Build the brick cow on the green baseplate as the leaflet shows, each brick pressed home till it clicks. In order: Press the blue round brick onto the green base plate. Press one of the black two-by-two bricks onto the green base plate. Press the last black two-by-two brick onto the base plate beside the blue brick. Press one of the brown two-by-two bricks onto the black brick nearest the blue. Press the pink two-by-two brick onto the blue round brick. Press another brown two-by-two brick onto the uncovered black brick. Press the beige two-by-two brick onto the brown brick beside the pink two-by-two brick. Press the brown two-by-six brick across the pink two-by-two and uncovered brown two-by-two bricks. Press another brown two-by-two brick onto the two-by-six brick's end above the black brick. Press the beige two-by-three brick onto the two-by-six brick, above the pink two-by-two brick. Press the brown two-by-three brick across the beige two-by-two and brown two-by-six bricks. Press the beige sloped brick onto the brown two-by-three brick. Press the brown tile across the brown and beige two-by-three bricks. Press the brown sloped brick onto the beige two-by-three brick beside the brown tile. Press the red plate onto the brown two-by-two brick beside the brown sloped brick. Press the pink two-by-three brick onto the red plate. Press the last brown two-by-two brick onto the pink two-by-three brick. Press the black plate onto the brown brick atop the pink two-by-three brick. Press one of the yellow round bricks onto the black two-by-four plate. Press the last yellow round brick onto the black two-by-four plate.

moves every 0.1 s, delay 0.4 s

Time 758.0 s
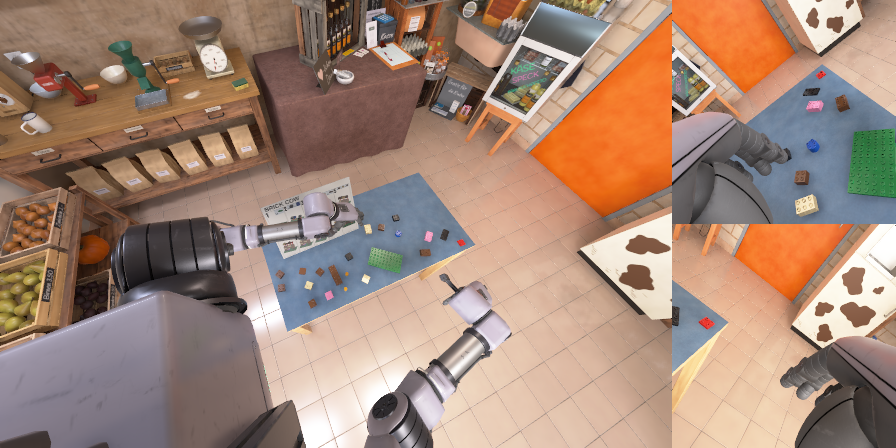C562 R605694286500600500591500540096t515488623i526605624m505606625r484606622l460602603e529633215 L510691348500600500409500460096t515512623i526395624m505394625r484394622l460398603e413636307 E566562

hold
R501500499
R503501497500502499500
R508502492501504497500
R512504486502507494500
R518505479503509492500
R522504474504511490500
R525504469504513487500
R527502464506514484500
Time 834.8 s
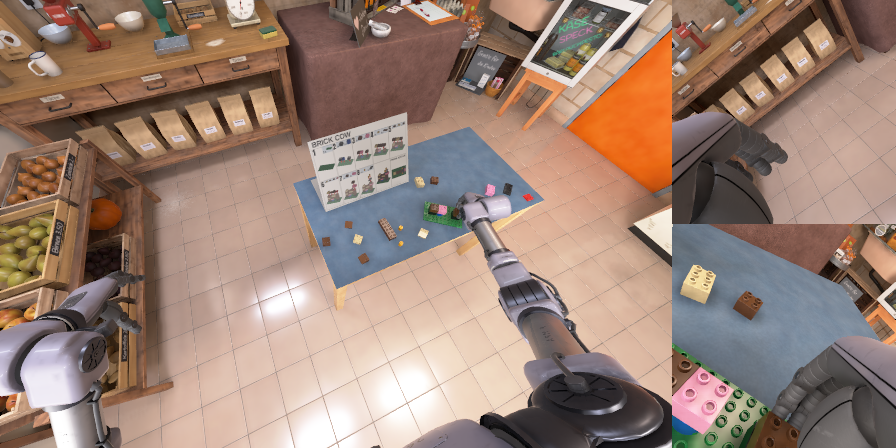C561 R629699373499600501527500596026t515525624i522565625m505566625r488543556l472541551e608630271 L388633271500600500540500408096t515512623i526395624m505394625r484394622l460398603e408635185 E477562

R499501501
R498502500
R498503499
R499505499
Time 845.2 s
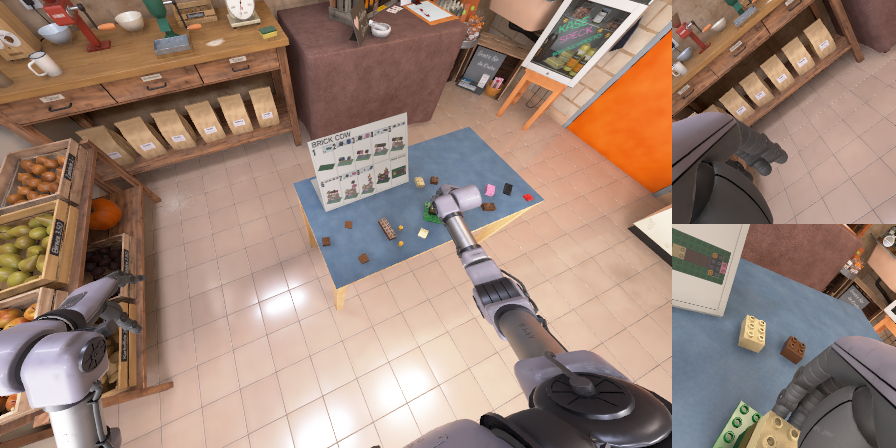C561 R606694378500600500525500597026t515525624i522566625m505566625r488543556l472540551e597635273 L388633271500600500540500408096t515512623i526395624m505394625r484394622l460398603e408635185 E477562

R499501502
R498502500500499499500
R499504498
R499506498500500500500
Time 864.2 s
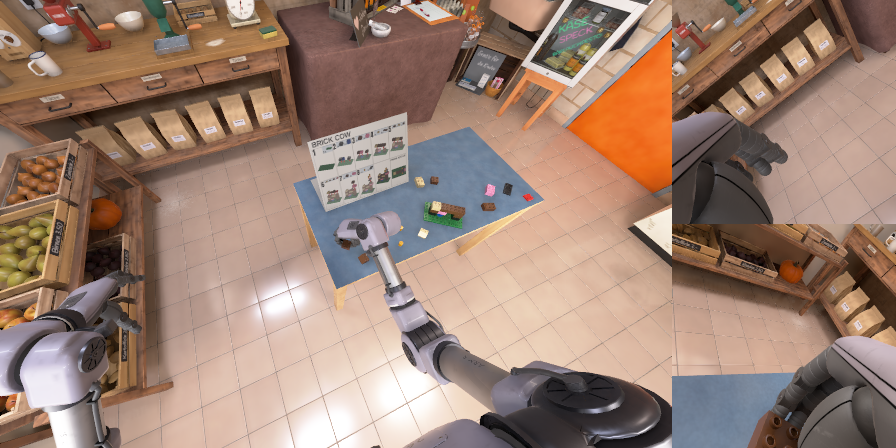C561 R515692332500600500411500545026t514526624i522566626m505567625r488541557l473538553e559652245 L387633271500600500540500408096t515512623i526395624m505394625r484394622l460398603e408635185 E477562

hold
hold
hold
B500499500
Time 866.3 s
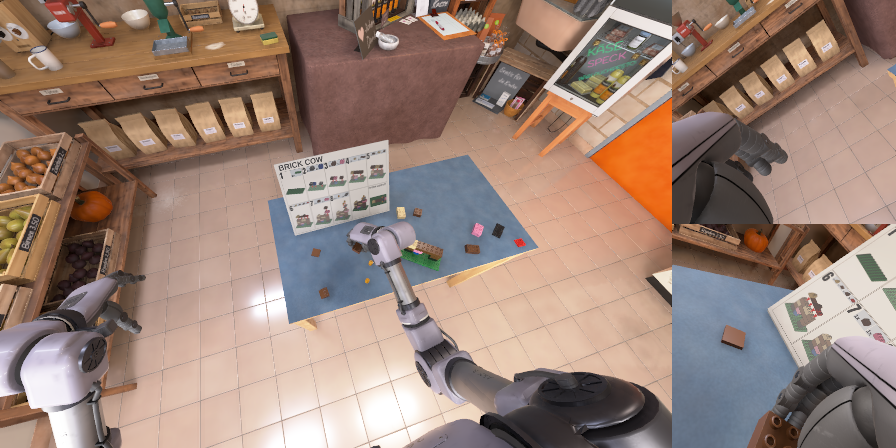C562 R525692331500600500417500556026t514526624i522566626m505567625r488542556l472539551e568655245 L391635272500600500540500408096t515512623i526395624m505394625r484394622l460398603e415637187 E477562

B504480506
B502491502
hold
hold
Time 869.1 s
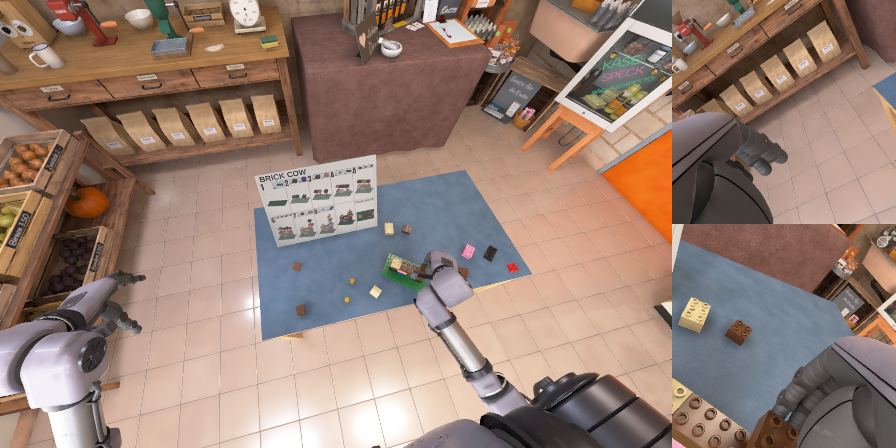C561 R579684306500600500543500590026t515526624i522566626m505566625r488543556l472540551e598642207 L387632273500600500539500408096t515512623i526395624m505394625r484394622l460398603e407634187 E477562

hold
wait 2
R499500500
hold
hold
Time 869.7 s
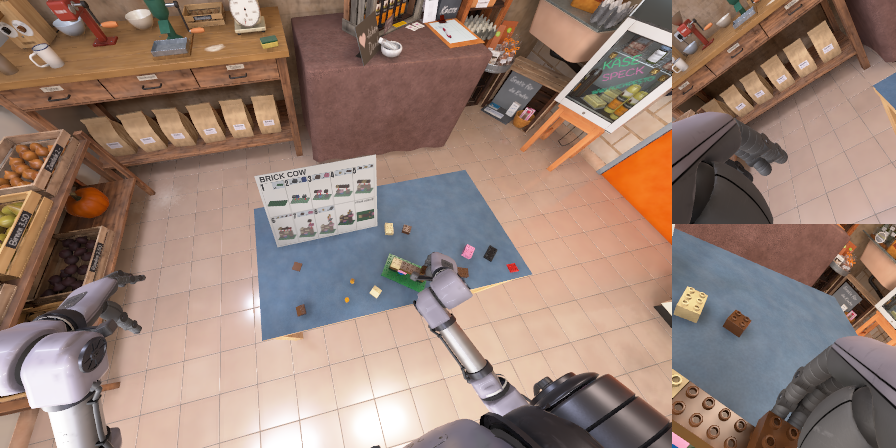C561 R579686306500600500542500591026t514526624i522566626m505566625r488543556l472540551e598642207 L387632273500600500539500408096t515512623i526395624m505394625r484394622l460398603e407634186 E477562

hold
R499502499501501501500
R499504498502502502500
R499505499
R499503500
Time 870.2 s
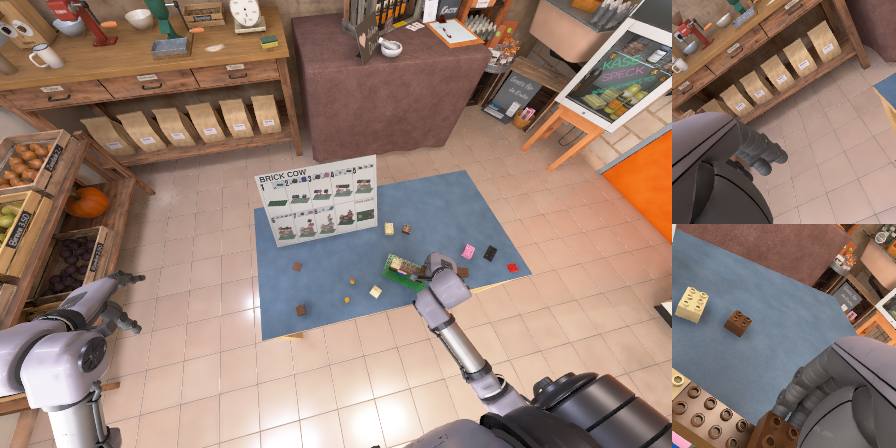C561 R579686306500600500542500591026t514526624i522566626m505566625r488543556l472540551e598643207 L387632273500600500539500408096t515512623i526395624m505394625r484394622l460398603e407634187 E477562

hold
R498501500
R499501499
R501501498
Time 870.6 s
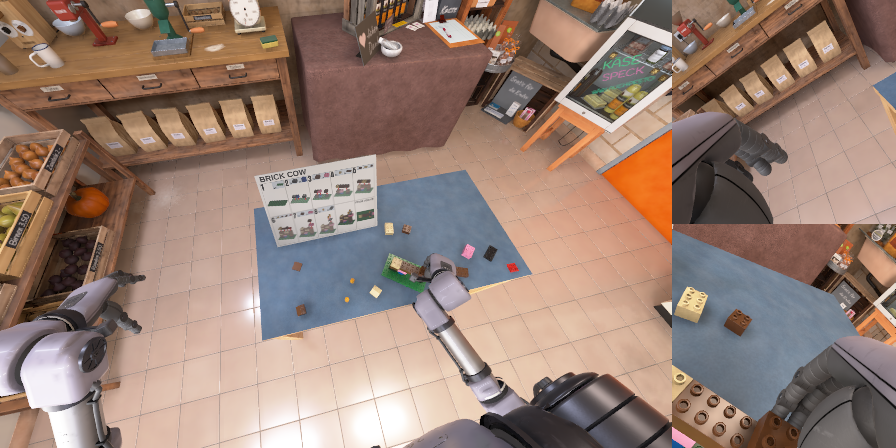C561 R578688306498600502544499590026t514526624i522566626m505566625r488543556l472540551e597642206 L387632273500600500539500408096t515512623i526395624m505394625r484394622l460398603e407634187 E477562

R502500499
R502500501
R500501502
R498502501
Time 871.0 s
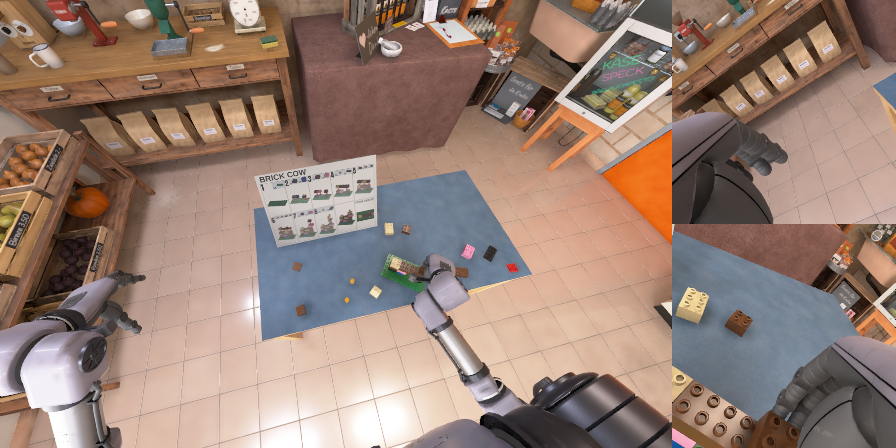C561 R578688306498600502544499590026t514526624i522566626m505566625r488543556l472540551e597642205 L387632273500600500539500408096t515512623i526395624m505394625r484394622l460398603e407634186 E477562

R498503499
R499505498t505532488i498479492
R500508498
R499510497
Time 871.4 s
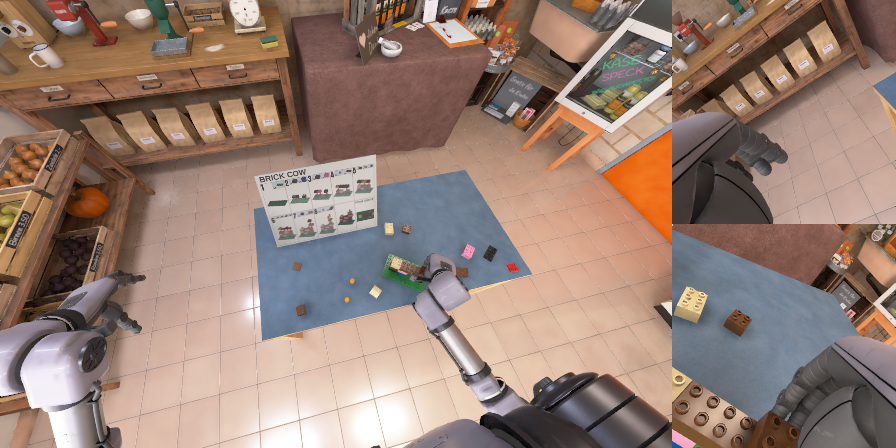C561 R578688306499600502544499590026t514526624i522566625m505567625r488543556l472540551e597643206 L387632273500600500539500408096t515512623i526395624m505394625r484394622l460398603e407634187 E477562

hold
hold
R500504498
R500502498
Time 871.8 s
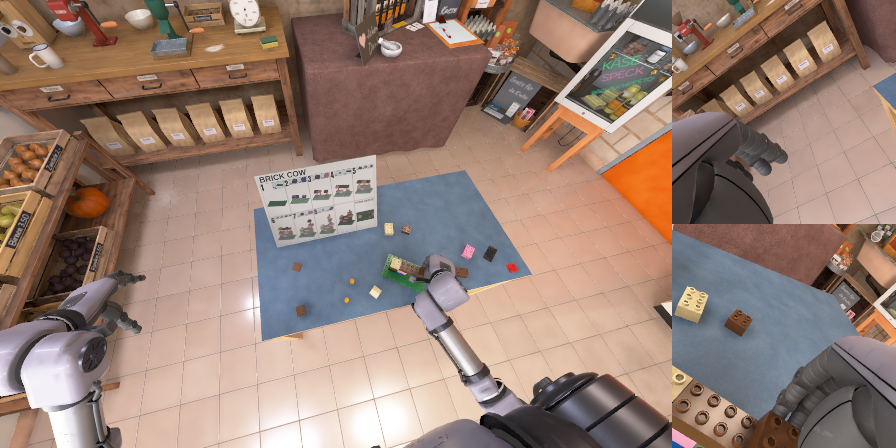C561 R578689306499600502544499590026t514526624i522565625m505566625r488543556l472540551e596643205 L387632273500600500539500408096t515512623i526395624m505394625r484394622l460398603e407634186 E477562

hold
hold
hold
R500502499t503517496i499489497m500493498
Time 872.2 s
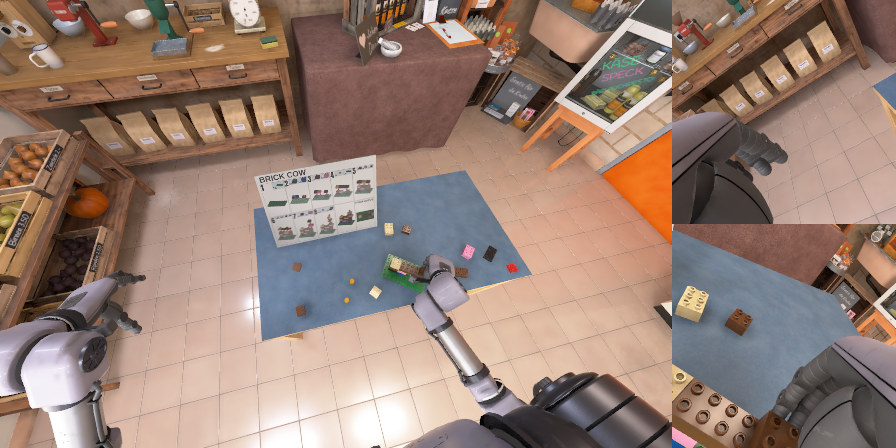C561 R578689306498600502544499590026t514526624i522565625m505566625r488543556l472540551e596643205 L387632273500600500539500408096t515512623i526395624m505394625r484394622l460398603e407634186 E477562

R500501500t499500500i500499500m500499500
Rt500499500i500501500m500501500
R500500499
R500499499t500500499i500501500m500501500
R500497500i500501500m500501500
R500492500t500496500i500505500m500505500
R499488501t501493500i501508500m500508500r500498505l500499504
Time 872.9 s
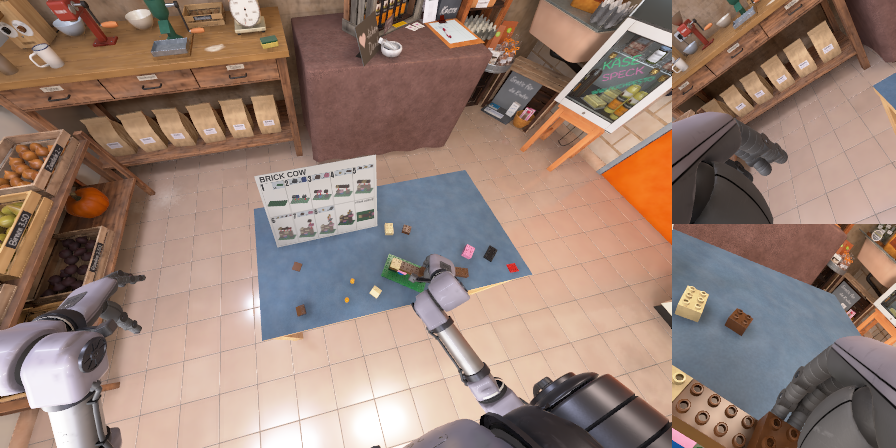C561 R578688306498600502544499590029t514523624i522567626m505568625r488543556l472540551e597643205 L387632273500600500539500408096t515512623i526395624m505394625r484394622l460398603e407634186 E477562

R499484501t501495500r500499505
R498482504500498500500t501498500i500503500m500503500r500500506l500499504
R494482515500490500500r500499505l500499504
R489485526500480500500r500499505l500499504
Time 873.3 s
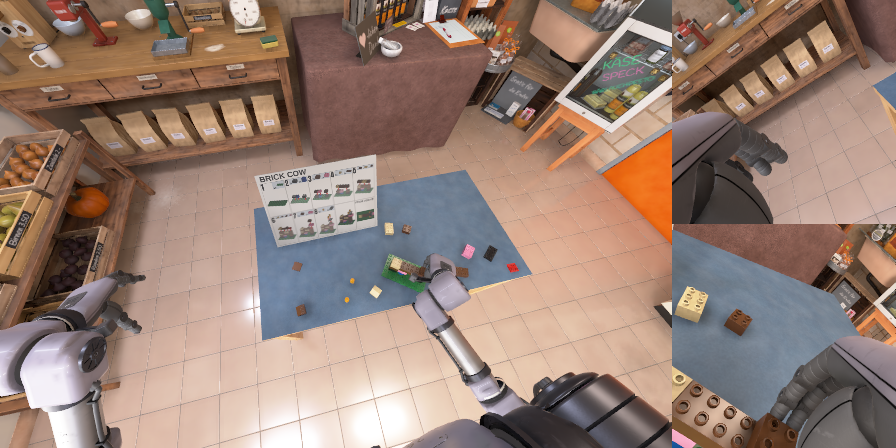C561 R578686306498600502544499590034t514521624i523570626m505571625r488543556l472540551e597642206 L387632273500600500539500408096t515512623i526395624m505394625r484394622l460398603e407634187 E477562

R487495532500472500500t500501500r500498504l500499504
R486506532500468500500
R487511529500466500500
R487512527500465500500
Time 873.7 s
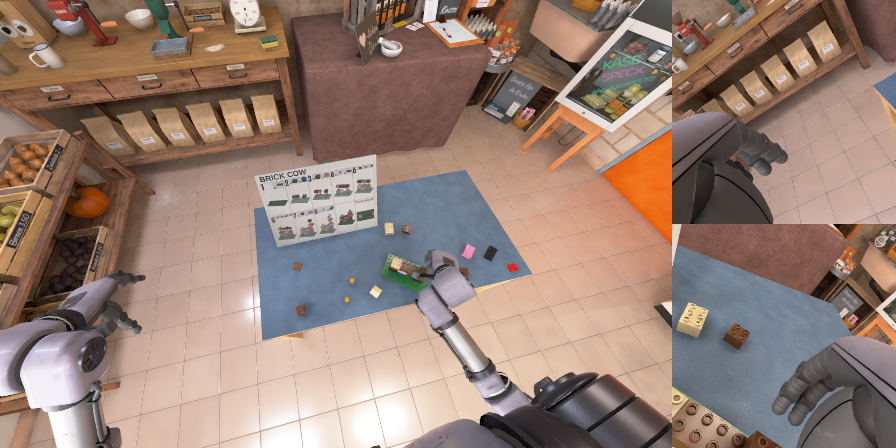C561 R576679310498600502535499594043t515518624i523575626m505576625r489541563l473538556e602642213 L387632272500600500539500408096t515512623i526395624m505394625r484394622l460398603e407634187 E477562

R489511526500465500500
R489512525500465500500
R490511525500465500500
R490511524500465500500
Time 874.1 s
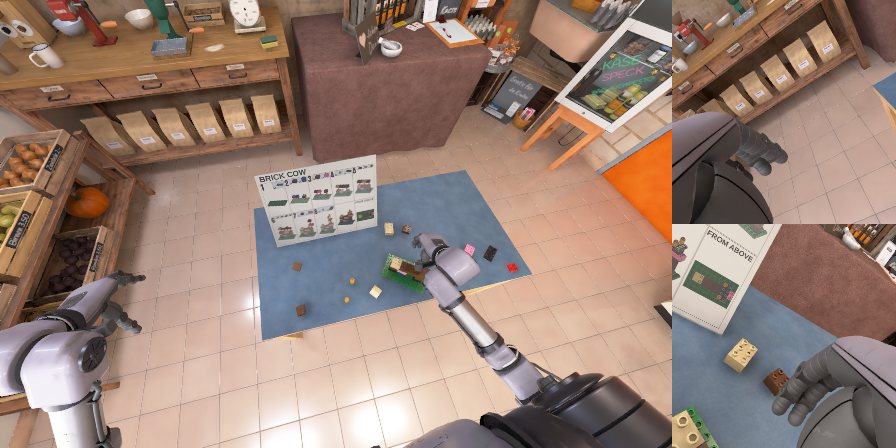C561 R571681322499600500489500599042t515518624i523575626m505576625r489540566l473538560e611639226 L387632273500600500539500408096t515512623i526395624m505394625r484394622l460398603e407634187 E477562

R489512525501466500500
R489512525501466500500
R488512527500465500500
R488512529500465500500
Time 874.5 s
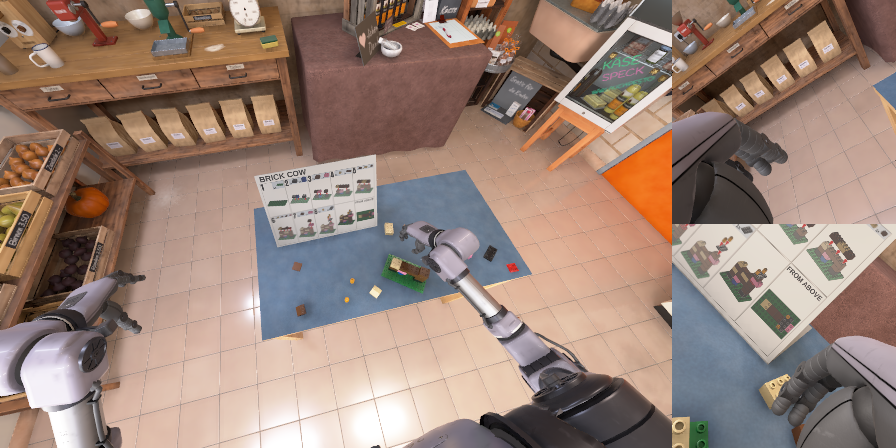C561 R566686333500600499442500581042t515518624i523575626m505576625r489540566l473538560e613637241 L387632273500600500539500408096t515512623i526395624m505394625r484394622l460398603e407634187 E477562

R486512529500468500500
R486512528501471500500
R488511524501477500500
R492508518500485500500
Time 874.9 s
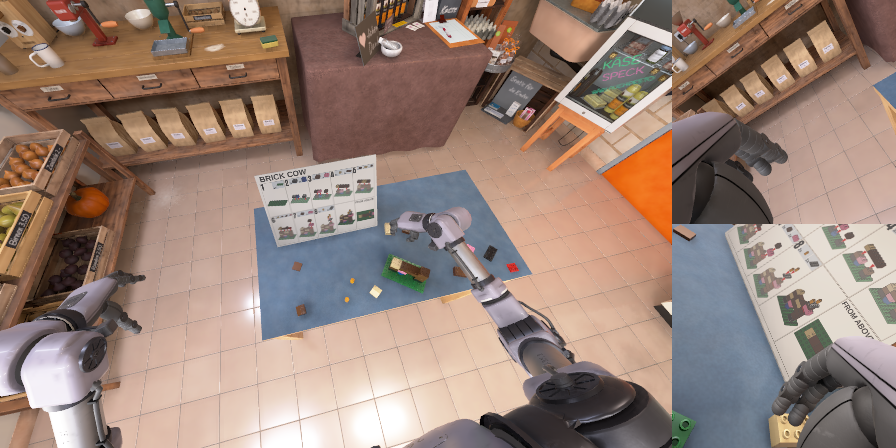C561 R562691344500600500410500544042t515518624i523575626m505576625r489540566l473538560e601638260 L387632273500600500539500408096t515512623i526395624m505394625r484394622l460398603e407634187 E477562

R497504509500493499500
R500502502
hold
hold
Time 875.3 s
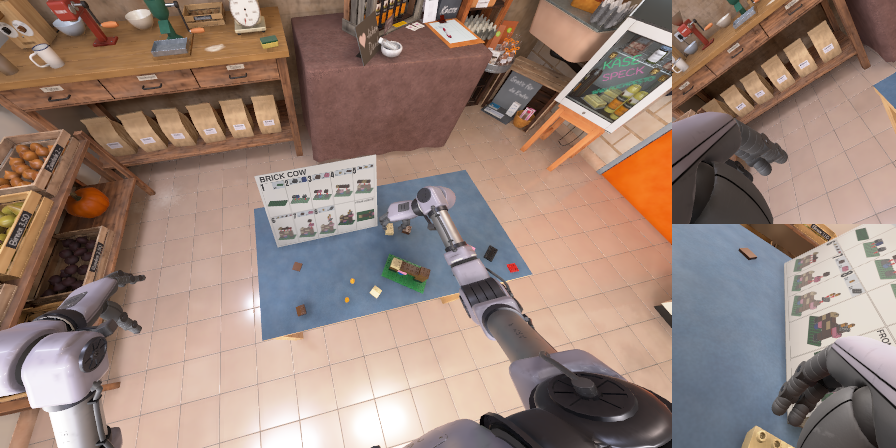C561 R557696355499600500400499507042t515518624i523575626m505576625r489540566l473538560e585634279 L387632273500600500539500408096t515512623i526395624m505394625r484394622l460398603e407634187 E477562

R500506501
R500513500
R500517500
R500515500
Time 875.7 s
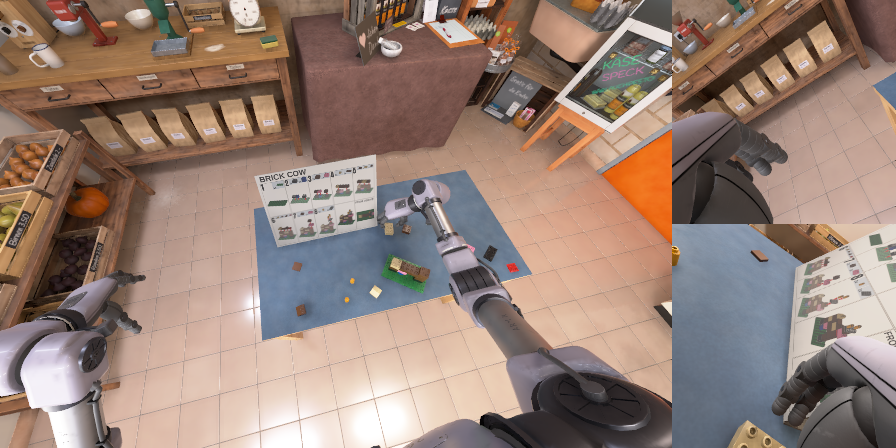C561 R556697356500600500400500503042t515518624i523575626m505576625r489540566l473538560e583634280 L387632273500600500539500408096t515512623i526395624m505394625r484394622l460398603e407634187 E477562

R500511500
R500506500
hold
hold
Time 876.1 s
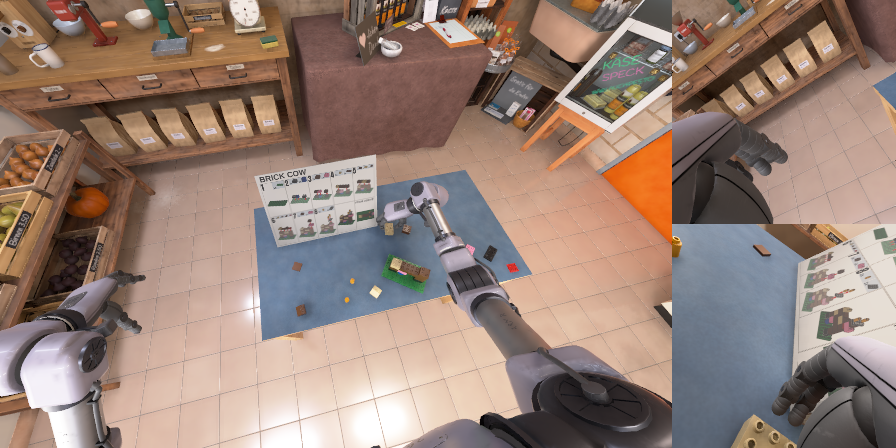C561 R556702356500600500400500504042t515518624i523575626m505576625r489540566l473538560e581634281 L387632273500600500539500408096t515512623i526395624m505394625r484394622l460398603e407634186 E477562

R500500500
hold
Rt500501500i500497500m500498500
Rt500504500i499494499m500495500
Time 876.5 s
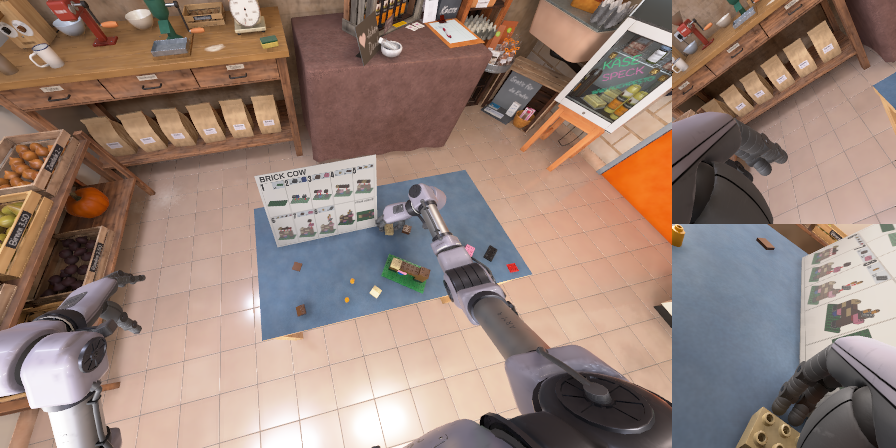C561 R556704356500600500400500504042t515518624i523575626m505576625r489540566l473538560e580633282 L387632273500600500539500408096t515512623i526395624m505394625r484394622l460398603e407634187 E477562

hold
Rt500504500i499494500m500495500
Rt500503500m500495500
Rt500503500i500496500m500495500
Rt500500501i500499500m500495500
Rt500499500m500495500
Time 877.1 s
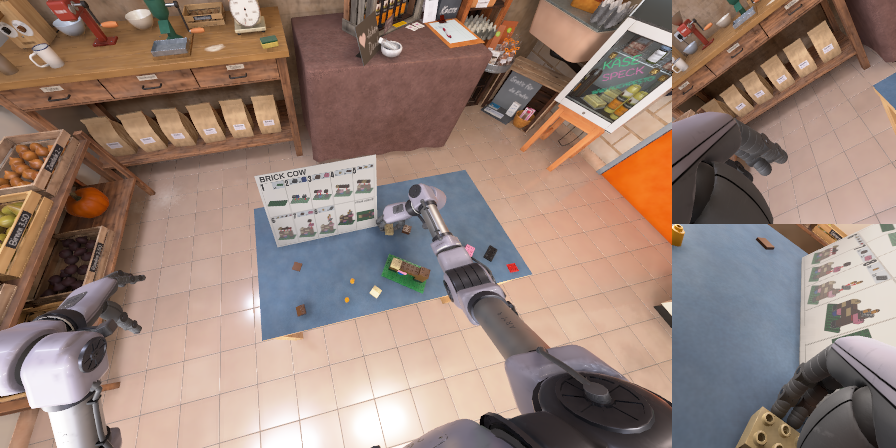C561 R556704356500600500400500504034t515521624i522569625m505571625r489540566l473538560e580633282 L387632273500600500539500408096t515512623i526395624m505394625r484394622l460398603e407634187 E477562

Rt501512497i499494498m500495498r500500499l500500499
Rt502526492i499487496m500491495r500500497l500500497
R501499500t503535487i499483494m500487493
R501492501t503533488m500486494r500500497
